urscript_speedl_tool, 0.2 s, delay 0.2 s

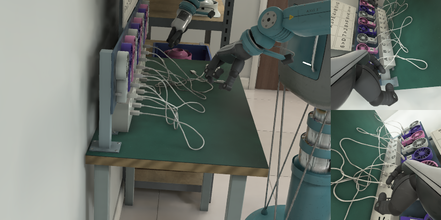R 56 468 1717, -28 95 11, -35 0 -94, 15, tips 17 26 107, 17 68 108, 7 44 74. L 146 404 1123, -43 87 -24, 48 -1 -88, 18, tips 17 -24 106, 17 -70 108, 7 -44 75. Base. Camera 605, 2 39 92, 100 -6 0

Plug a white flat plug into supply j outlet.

speedl(in_tool([0.036, -0.122, 0.049, 0.19, 0.02, 0.64]), a=5) # right
rq_move(216) # right
set_thumb([0.000, 0.000, 0.000]) # right
set_index([0.000, 0.000, 0.000]) # right
set_middle([0.000, 0.000, 0.000]) # right
speedl(in_tool([0.000, 0.000, 0.000, 0.00, 0.00, 0.00]), a=5) # left
rq_move(208) # left
set_thumb([0.000, 0.000, 0.000]) # left
set_index([0.000, 0.000, 0.000]) # left
set_middle([0.000, 0.000, 0.000]) # left
set_base([0.000, 0.000, 0.00])
